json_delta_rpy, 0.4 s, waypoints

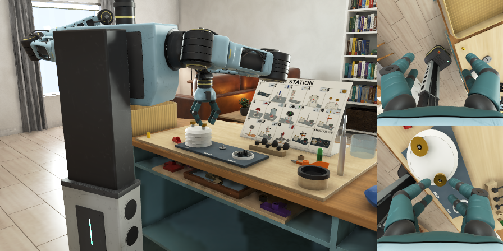R 383 -107 994, 0 0 -100, 67 -75 0, 32, tips 19 -24 131, 19 25 131, -19 24 131, -19 -24 131. L 369 356 1187, 0 0 -100, 73 -68 0, 94, tips 19 55 131, 19 -55 131, -19 -55 131, -19 55 131. Base. Camera -804 -668 1292, 86 46 -23, 47 -88 -2

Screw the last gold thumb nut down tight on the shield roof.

{"right": {"position": {"x": 19.1, "y": -5.6, "z": -0.1}, "rotation": {"roll": 0.0, "pitch": 0.1, "yaw": 63.6}, "thumb": {"thumb_x": 0.0, "thumb_y": 0.2, "thumb_z": 0.0}, "index": {"index_x": 0.0, "index_y": -0.2, "index_z": -0.1}, "middle": {"middle_x": 0.0, "middle_y": -0.7, "middle_z": -0.8}, "ring": {"ring_x": 0.0, "ring_y": 0.7, "ring_z": -0.8}}, "left": {"position": {"x": 0.0, "y": 0.1, "z": 0.0}, "rotation": {"roll": 0.1, "pitch": 0.0, "yaw": 0.0}, "thumb": {"thumb_x": 0.0, "thumb_y": 0.7, "thumb_z": 0.0}, "index": {"index_x": 0.0, "index_y": -0.1, "index_z": -0.7}, "ring": {"ring_x": 0.0, "ring_y": -0.1, "ring_z": 0.0}}, "base": {"forward": 0.0, "left": -0.1, "turn_left": 0.0}}
